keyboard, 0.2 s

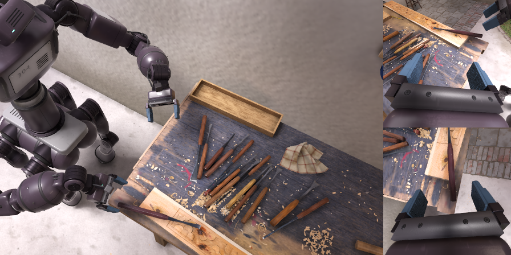R -240 1193 430, 72 69 -10, -19 6 -98, 94. L -85 1110 715, 11 40 -91, -97 25 0, 94. Camera 1321, 2 86 52, 100 -2 0

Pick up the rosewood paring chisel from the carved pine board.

R> d16 f17 s2 k1 e4 j4 L> f3 s21 i5 e6 l2
